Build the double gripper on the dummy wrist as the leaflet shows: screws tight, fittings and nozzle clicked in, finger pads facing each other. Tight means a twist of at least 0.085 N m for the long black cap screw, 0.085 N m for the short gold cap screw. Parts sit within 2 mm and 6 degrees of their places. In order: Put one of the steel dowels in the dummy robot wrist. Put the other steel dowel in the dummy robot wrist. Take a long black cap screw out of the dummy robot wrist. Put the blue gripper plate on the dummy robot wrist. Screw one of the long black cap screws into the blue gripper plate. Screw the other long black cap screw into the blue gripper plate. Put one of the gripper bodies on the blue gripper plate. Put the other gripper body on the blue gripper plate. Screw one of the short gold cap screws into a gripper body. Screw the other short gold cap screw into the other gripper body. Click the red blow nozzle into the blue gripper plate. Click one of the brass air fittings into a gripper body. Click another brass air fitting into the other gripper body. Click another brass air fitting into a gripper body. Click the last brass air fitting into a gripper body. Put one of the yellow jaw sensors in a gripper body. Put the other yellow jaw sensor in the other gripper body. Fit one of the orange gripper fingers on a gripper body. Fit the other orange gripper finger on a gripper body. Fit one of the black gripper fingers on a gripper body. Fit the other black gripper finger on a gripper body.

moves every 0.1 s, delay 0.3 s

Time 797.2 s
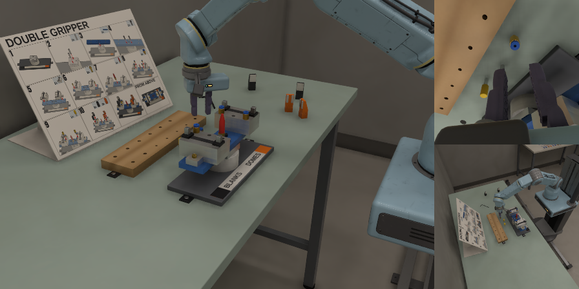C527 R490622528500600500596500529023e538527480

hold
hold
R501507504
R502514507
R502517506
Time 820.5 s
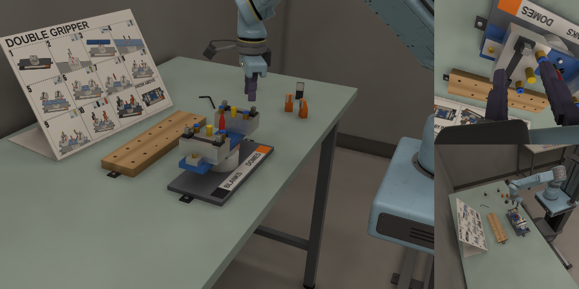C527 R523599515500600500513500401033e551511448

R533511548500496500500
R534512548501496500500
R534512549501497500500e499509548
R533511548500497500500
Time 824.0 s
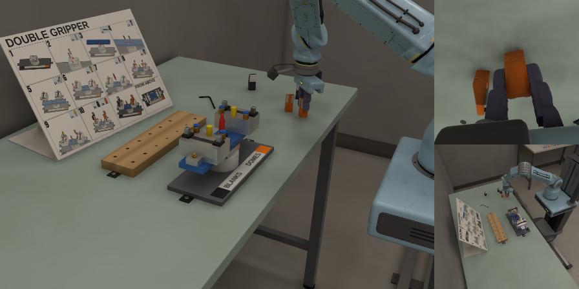C527 R563626569500600500527500404020e550521508

R474477459500514500500
R474479459500515500500
R473479458500515500500
R473479457500515500500
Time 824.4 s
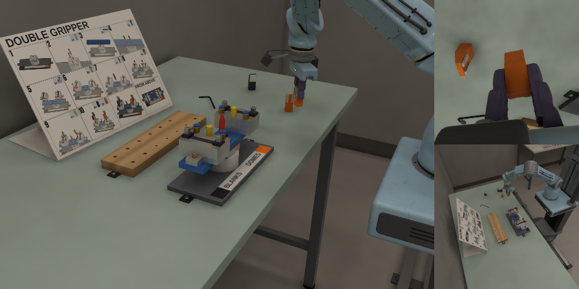C527 R556616558500600500514500401020e547517493

R474479458500515500500
R474479458500515500500
R473479458500515500500e505502450
R474479459500515500500
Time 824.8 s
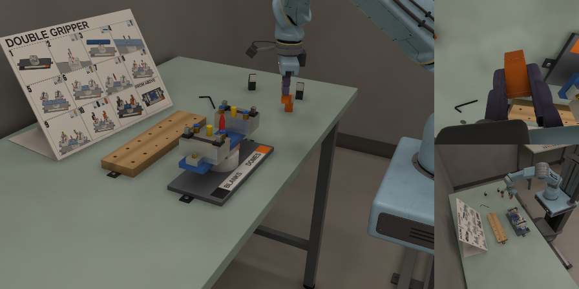C527 R543605538500600500488500401020e547512465

R474479459500515500500
R477483464500513500500
R481489471499510500500
R488502482499507500500
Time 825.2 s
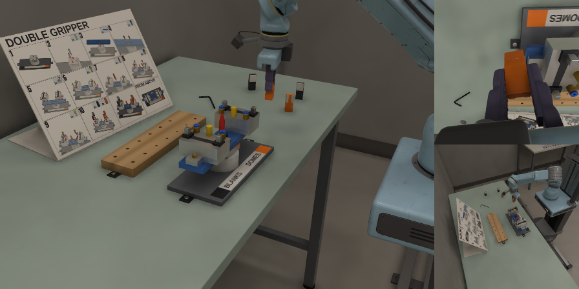C527 R533597522500600500468500405020e549513449

R495513491
R498511497500501500500
hold
R500500500
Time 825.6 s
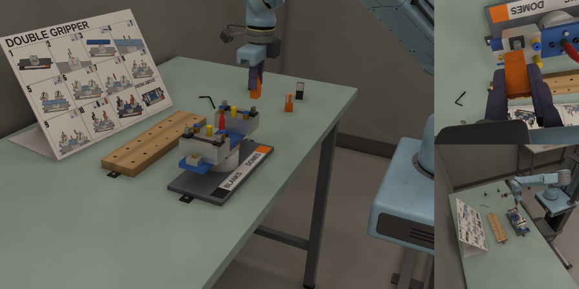C527 R525594509500600500453500412020e551516436

hold
hold
hold
R500502501
R500505501
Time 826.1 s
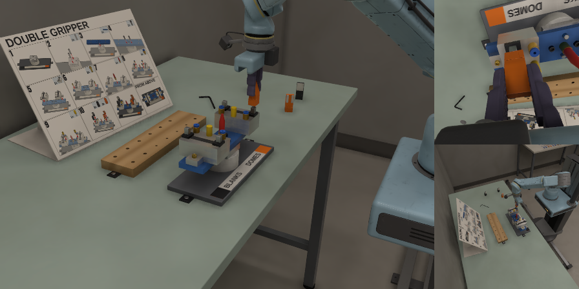C527 R525595508500600500453500412020e550517436

R500507500
R501509500
R501511500
R500511500
R500506500
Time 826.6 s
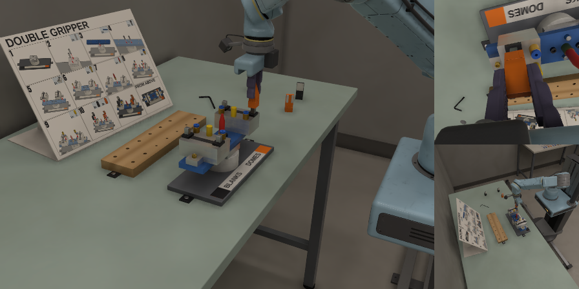C527 R525598508500600500453500412020e549519436

hold
hold
R500502500500500500515
R500502500500500500507
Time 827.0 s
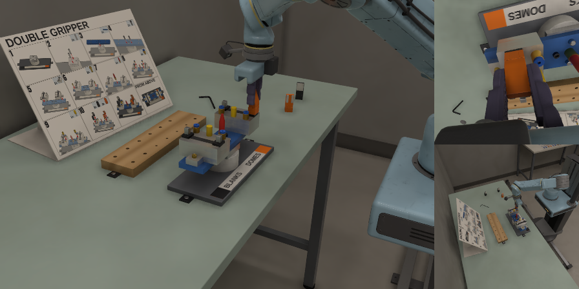C527 R525601508500600500453500412020e548520436

hold
hold
hold
hold
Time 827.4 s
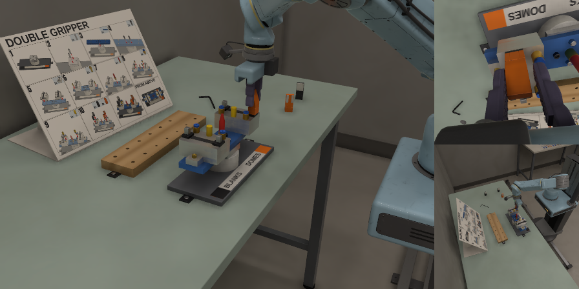C527 R525601508500600500453500412028e548520436

hold
R500499500
R501496501
R501487501
R500477501
R501469503500497500500
R504468508500492499500
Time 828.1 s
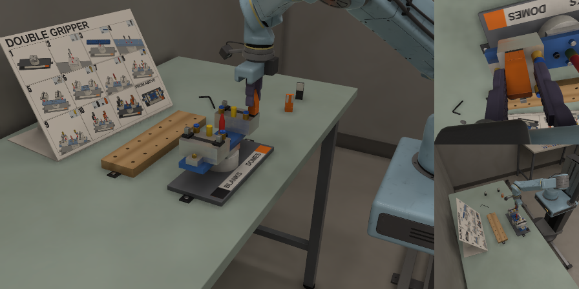C527 R525600509500600500453500412028e549519436

R508484519500484500500
R511503530500475500506
R513514535500471500500
R514516536500470500500
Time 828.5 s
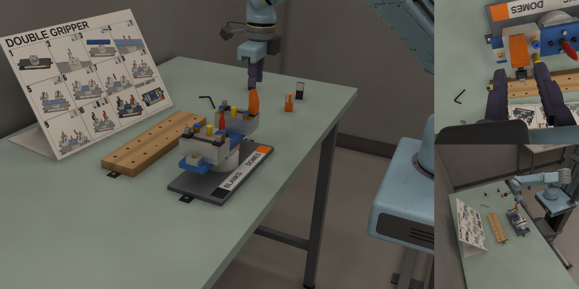C527 R526587511500600500461500408028e554510441

R515517535500470500500
R514518535500470500500
R514518535500470500500
R514517536500469500500
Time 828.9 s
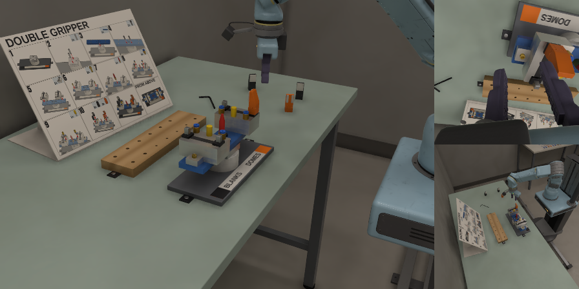C527 R532593526500600500504500400034e554506459

R515517536500470500500
R515518535500470500500
R514518535501469500500e502506540
R514517535501470500500
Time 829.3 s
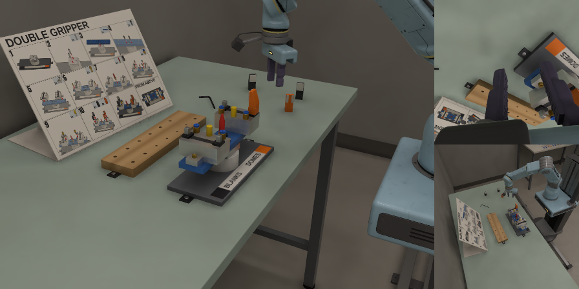C527 R538601542500600500548500413034e554505479

R515517535500470500500
R515517535500470500500
R514518535500470500500
R513517533500472500500
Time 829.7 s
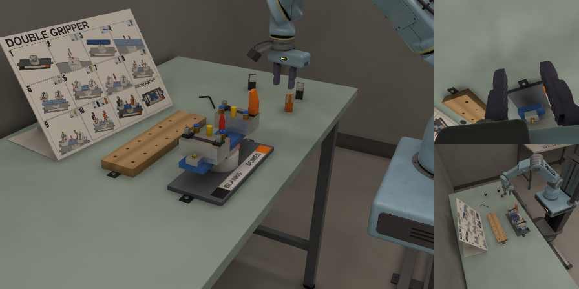C527 R545609557500600500582500443034e556508497

R511512526500478501500
R508509518500484501500
R504505509501492500500
hold
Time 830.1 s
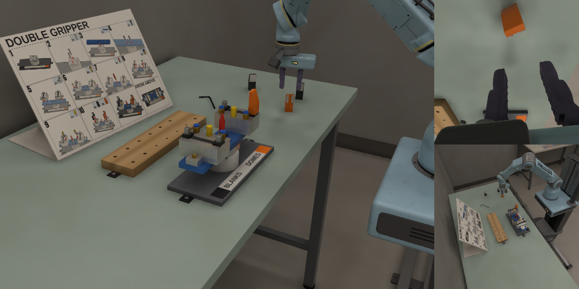C527 R551617572500600500599500484034e561512513

R499499499500500500500
hold
hold
R500506503500501500500
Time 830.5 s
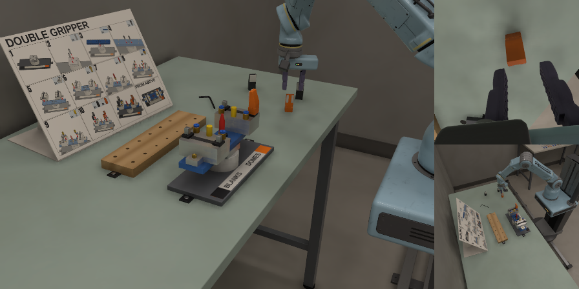C527 R552618576500600500600500494034e562513516

R499513506
R500517505
R501518501
R501517499
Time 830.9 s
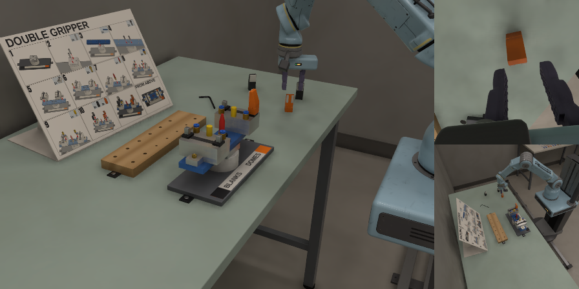C527 R552619576500600500600500494034e562514517

R501515500
R501508500
hold
hold
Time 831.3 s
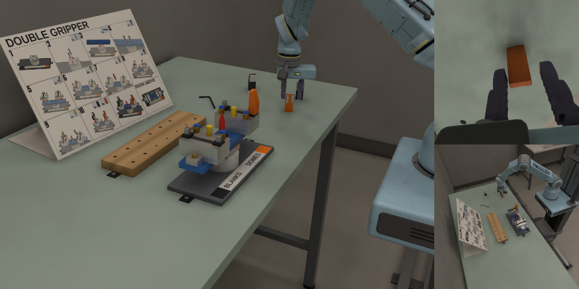C527 R552628577500600500600500494034e560519521

R500500500500500500466
hold
hold
hold
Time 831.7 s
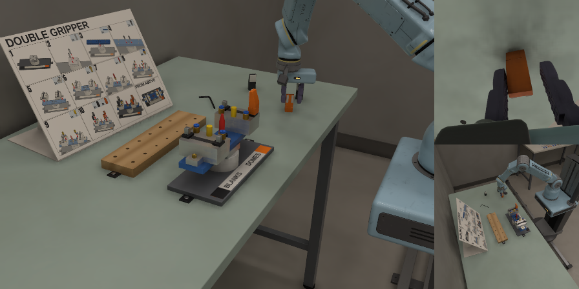C527 R552629577500600500600500494034e560519521

hold
hold
hold
hold
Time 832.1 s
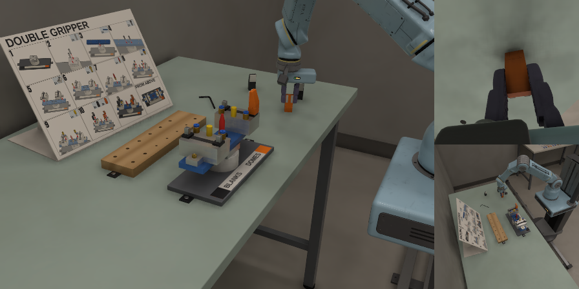C527 R553629577500600500600500494021e560519521

R500490500
R498479497500499500500
R490473486500493500500
R482475475500487500500
R475477467500483500500e498481468
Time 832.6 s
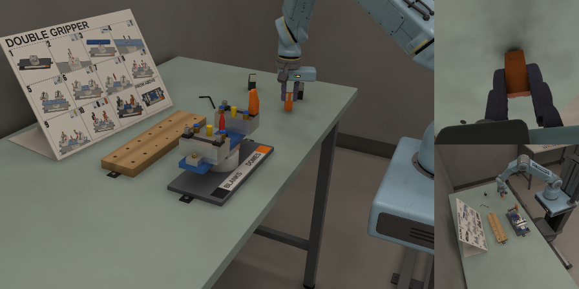C527 R552624577500600500600500494020e561517519

R474480463500482500500
R472482461500481500500
R472481460500480500500
R472481461500480500500
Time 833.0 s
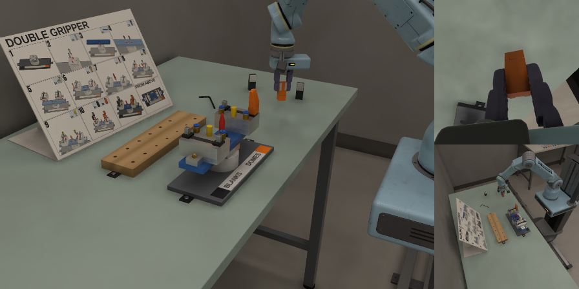C527 R543614563500600500598500518020e561508506

R473482462500481500500
R472482461500480500500
R472481460500480500500
R473481461500481500500
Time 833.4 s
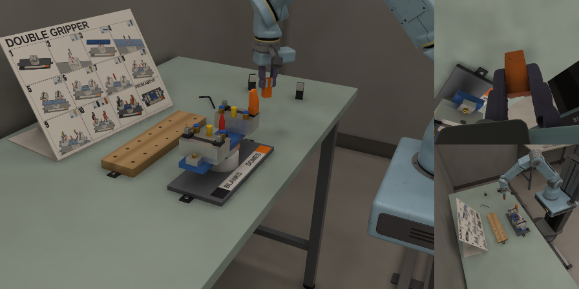C527 R531606546500600500589500546020e562501494

R473481462500481500500
R472482461500480499500
R473483463500481500500
R476485467499483500500
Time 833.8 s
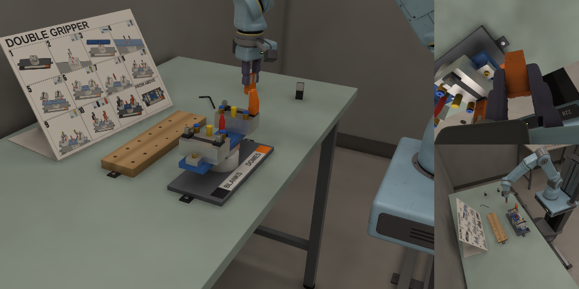C527 R518598529500600500571500570020e565497484

R481489473499486500500
R488502483500491500500
R494513491500496500500
R498512498
